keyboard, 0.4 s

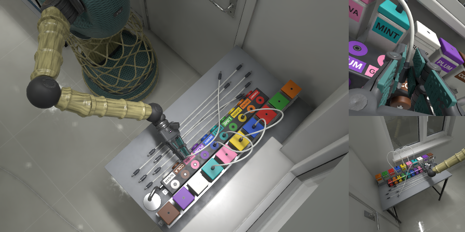R 6 1498 318, 58 26 -77, -71 -30 -64, 14. Base. Camera 1630, -2 95 32, 100 2 0

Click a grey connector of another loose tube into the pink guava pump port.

> d39 f3 s16 q4 l19 x14
